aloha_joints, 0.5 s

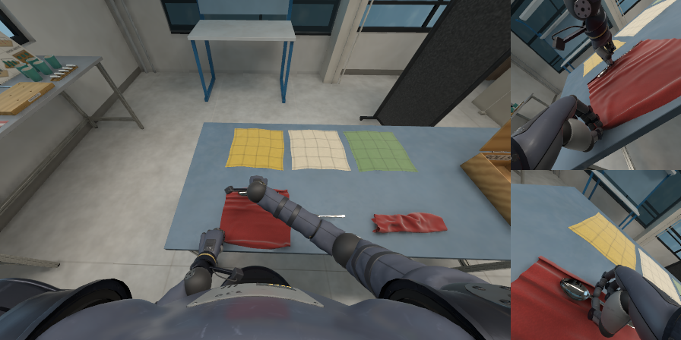R joints 23 8 -57 85 -8 -72 62, 501 5 13, 0 0 -100, 100 -3 0, 0, tips 18 38 106, 20 53 108, 7 45 63, -10 43 56, -22 42 51. L joints -33 26 -36 123 -43 -50 61, 283 132 19, 21 0 -98, -98 2 -21, 0, tips 15 -43 122, 21 -56 125, 4 -55 124, -13 -52 122, -28 -54 109. Torso joints 834. Base. Head 0 54. Camera 123 0 715, 58 0 -81, 0 -100 0
[-0.570, 0.455, -0.629, 2.142, -0.745, -0.871, 1.061, 0.00, 0.015, -0.043, 0.122, 0.021, -0.056, 0.125, 0.004, -0.055, 0.124, -0.013, -0.052, 0.122, -0.028, -0.054, 0.109, 0.409, 0.145, -0.998, 1.491, -0.137, -1.261, 1.073, 0.00, 0.018, 0.038, 0.106, 0.020, 0.053, 0.108, 0.007, 0.045, 0.063, -0.010, 0.043, 0.056, -0.022, 0.042, 0.051, 0.834, 0.000, 0.000, 0.000, 0.000, 0.948]

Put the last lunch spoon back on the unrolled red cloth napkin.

[-0.570, 0.455, -0.629, 2.143, -0.745, -0.871, 1.061, 0.00, 0.016, -0.048, 0.120, 0.020, -0.050, 0.123, 0.004, -0.054, 0.124, -0.013, -0.052, 0.122, -0.028, -0.054, 0.109, 0.407, 0.144, -0.999, 1.482, -0.140, -1.251, 1.076, 0.02, 0.018, 0.033, 0.106, 0.020, 0.058, 0.108, 0.007, 0.045, 0.063, -0.010, 0.043, 0.055, -0.021, 0.041, 0.052, 0.834, 0.000, 0.000, 0.000, -0.002, 0.948]
